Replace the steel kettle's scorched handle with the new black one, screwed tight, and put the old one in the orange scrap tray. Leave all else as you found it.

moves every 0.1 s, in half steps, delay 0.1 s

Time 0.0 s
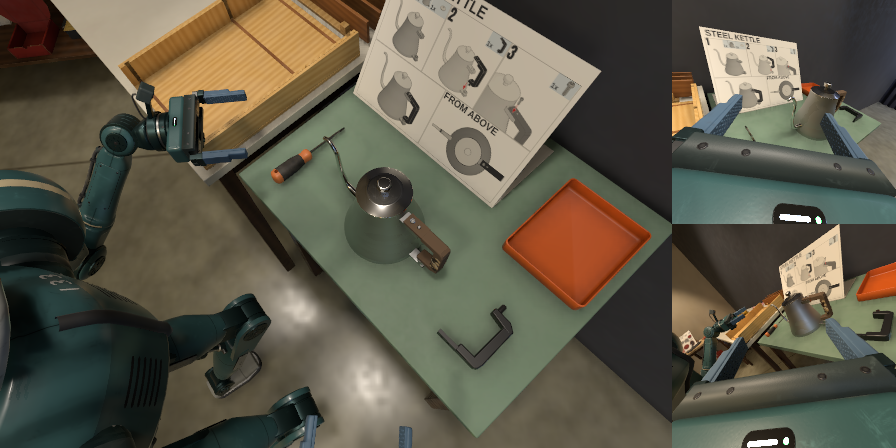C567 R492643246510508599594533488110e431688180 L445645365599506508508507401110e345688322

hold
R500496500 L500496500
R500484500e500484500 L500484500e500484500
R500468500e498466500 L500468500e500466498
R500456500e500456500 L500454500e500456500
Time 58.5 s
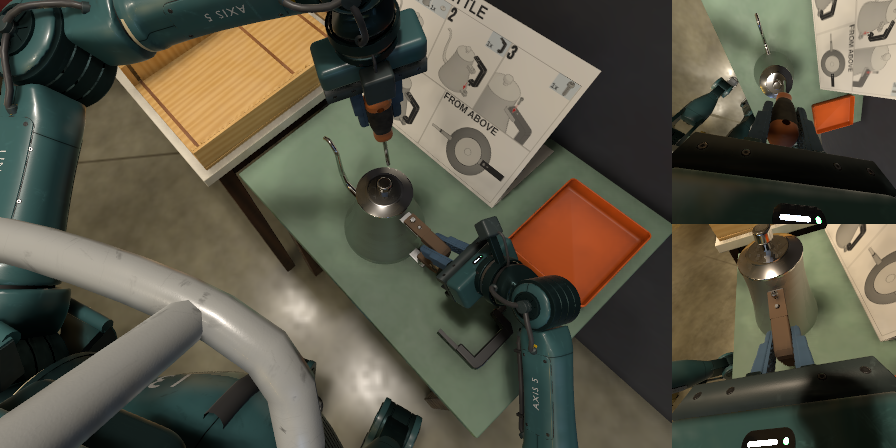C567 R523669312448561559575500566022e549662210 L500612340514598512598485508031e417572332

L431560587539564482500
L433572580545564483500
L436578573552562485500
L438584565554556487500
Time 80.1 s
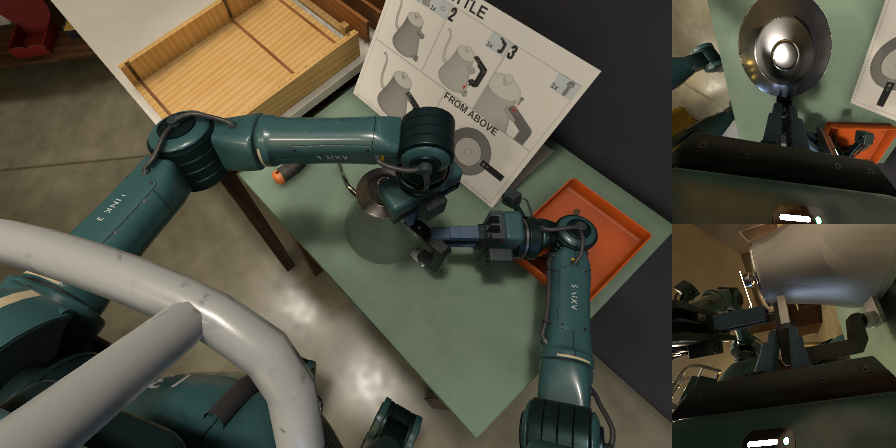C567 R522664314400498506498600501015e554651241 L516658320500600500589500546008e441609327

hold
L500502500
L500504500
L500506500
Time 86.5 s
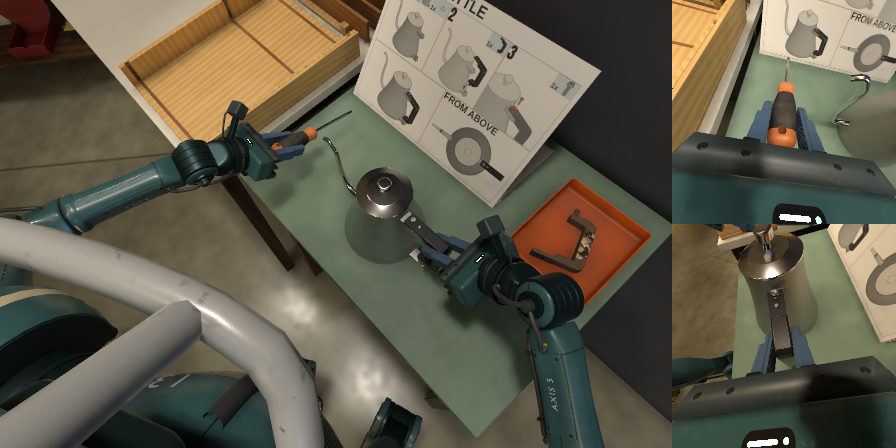C567 R523669312446561558574501568022e559657209 L466665370562562547562497422033e366627307

L542384477437482513500e569468574
L548386468428470509500
L552386460422460509500e607458577
L558388451420452509500e614446569
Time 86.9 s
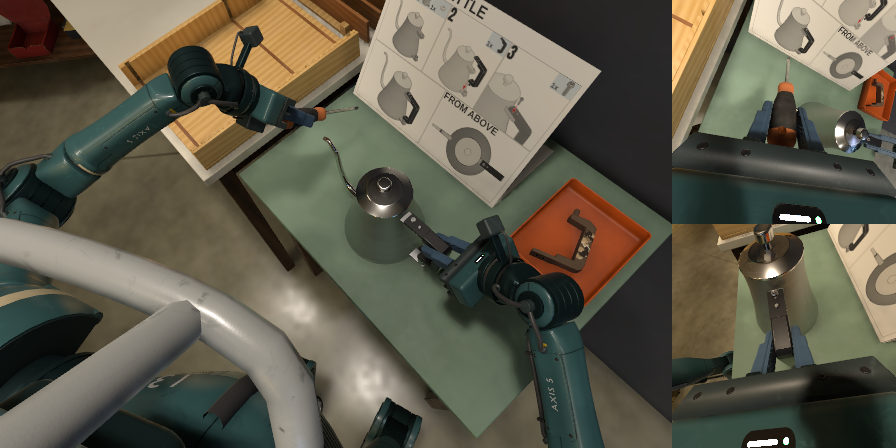C567 R523669312446561558574501568022e559657209 L475640363548585519577469444033e384619323

L562390444421442513500
L567400436428434516500e609434543
L569408430434430518500e590416532
L574416422441426521500e575404521
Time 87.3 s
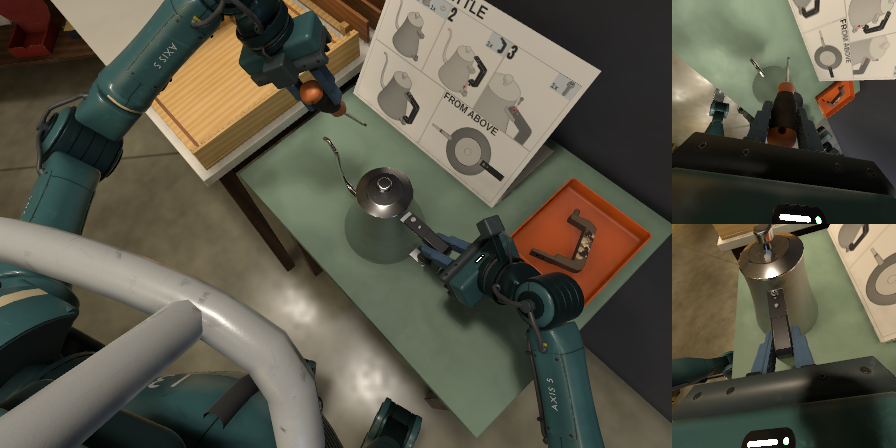C567 R523669312446561558574501568022e559657209 L489618349536593489593464506033e407604333

L579430417448424525500e570412510
L583452410459428525500
L586476407467432525500
L580516415480440517500
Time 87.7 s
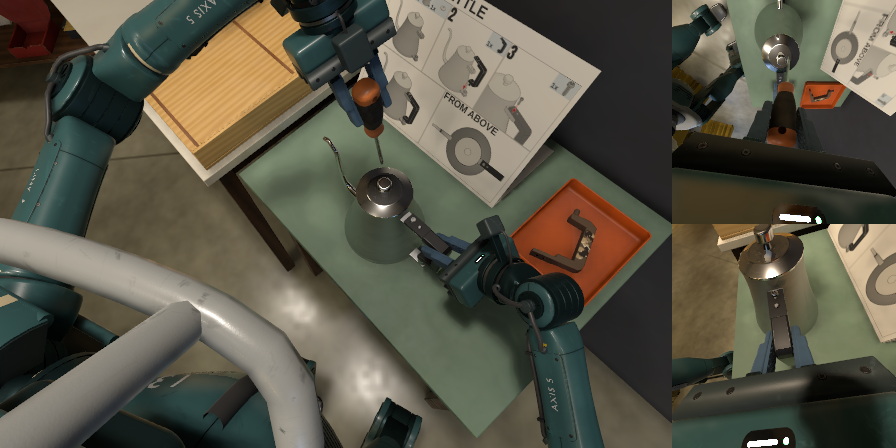C567 R523669312446561558574501568022e558657209 L506608330528593476579492561033e424590334

L571548427490452509500
L544550454495472503500
L520534481498490500500
L507520494
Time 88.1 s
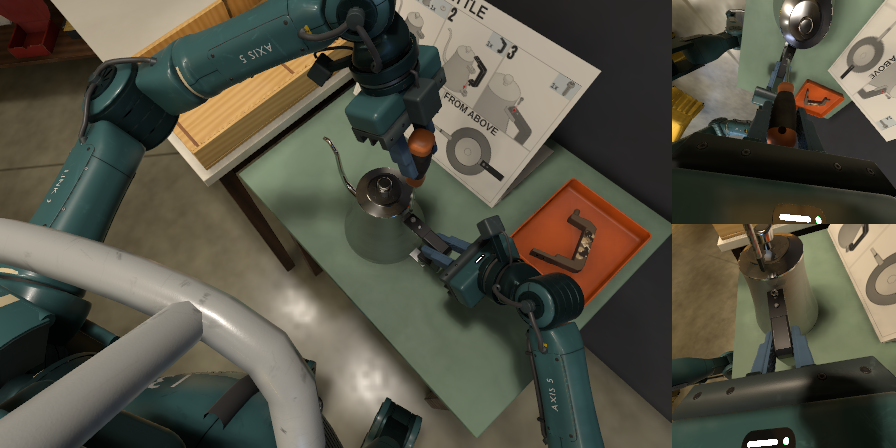C567 R523669312446561558574501568022e558657209 L516616319529593478563499578033e430593332

L501512498
L500504500
hold
hold
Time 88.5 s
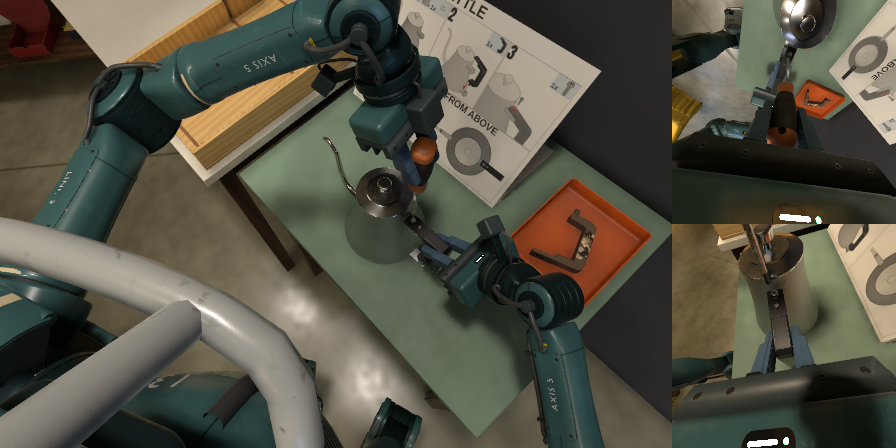C567 R523669312446561558574501568022e558657209 L517618319529593478563499578033e430594332

hold
hold
L502504501
L503510503
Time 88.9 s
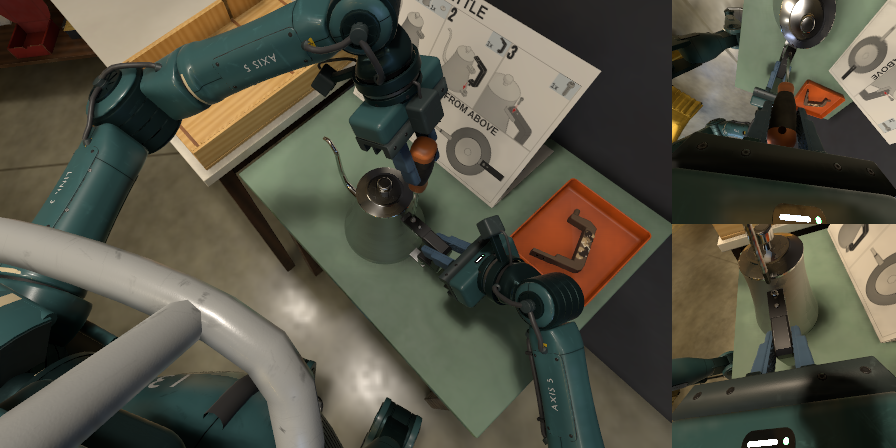C567 R523669312446561558574501568022e558657209 L517618319529593478563499577033e430594332

L502514501
L500514502
L500516500
L500516500
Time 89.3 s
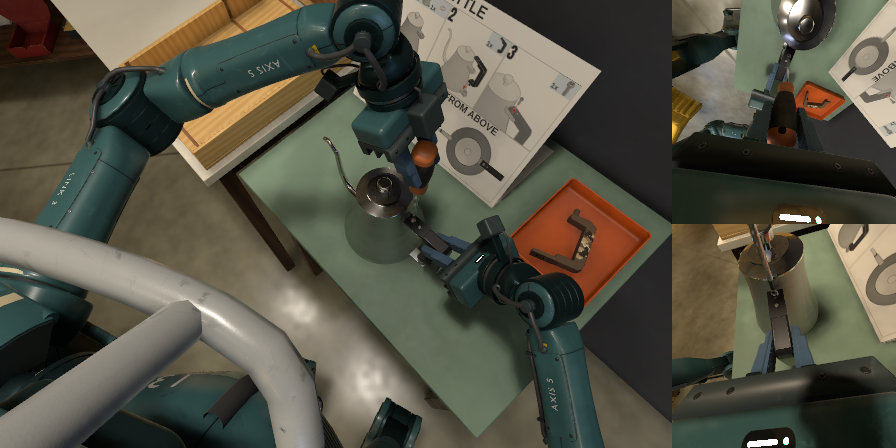C567 R523669312446561558574501568022e558657209 L517621319529593478563499577033e430596332

L500510500
hold
hold
L499508502503498505500
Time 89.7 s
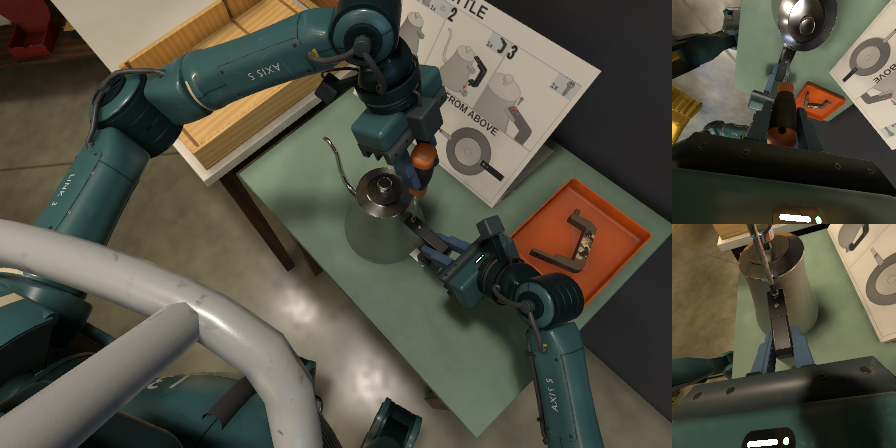C567 R523669312446561558574501568022e558657209 L517622319529593477563499577033e430596332

L497508503509498512500
L495508505513500518500
L494508508515500521500
L492508508516500523500
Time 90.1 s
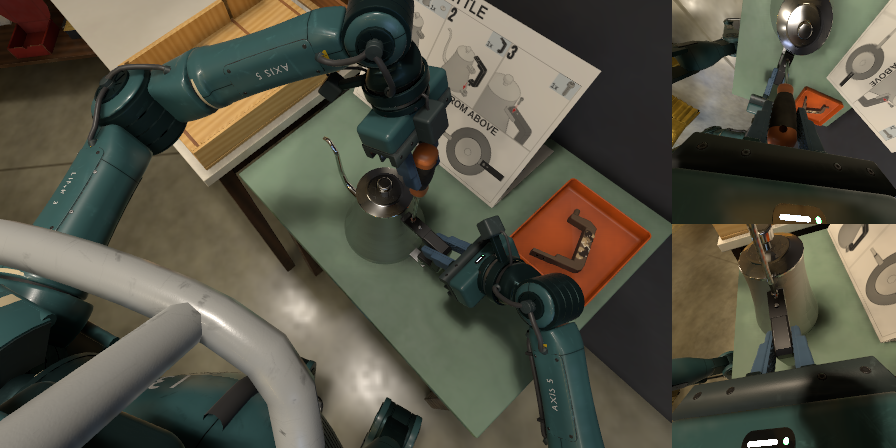C567 R523669312446561558574501567022e558657209 L517622320523596483563499578033e432594332

L495506505516500523500
L495506505515500521500
L493506506515500521500e524468490
L494504508515500519500e524468490
